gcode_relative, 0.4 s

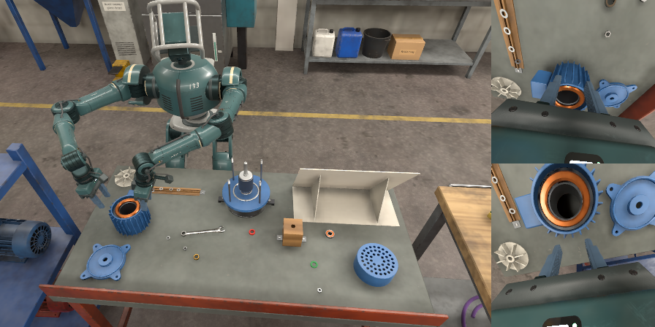R 543 -239 897, 0 18 -98, 100 0 0, 45. L 542 -71 897, 1 -18 -98, 100 0 1, 45. Base. Camera 1277 382 1839, -72 -7 -69, -8 100 -1

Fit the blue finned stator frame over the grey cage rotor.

T1 G91 G1 X0.6 Y1.3 Z-8.0
T2 G91 G1 X0.2 Y-1.4 Z-5.5
